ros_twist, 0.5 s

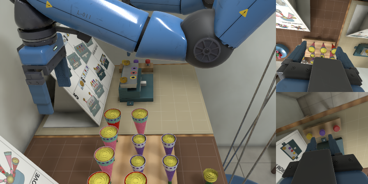R 510 -389 872, 0 1 -100, -100 5 0, 40. L 595 187 1040, 0 0 -100, 0 -100 0, 94. Base. Camera 343 629 1343, 13 -83 -55, -99 -12 -5

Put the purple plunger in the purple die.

right_twist: {linear: {x: -0.004, y: -0.009, z: -0.023}, angular: {x: -0.01, y: 0.00, z: 0.22}}
right_gripper: {position: 0.040}
left_twist: {linear: {x: 0.000, y: 0.000, z: 0.000}, angular: {x: 0.00, y: 0.00, z: 0.00}}
left_gripper: {position: 0.094}
cmd_vel: {linear: {x: 0.000, y: 0.000}, angular: {z: 0.000}}
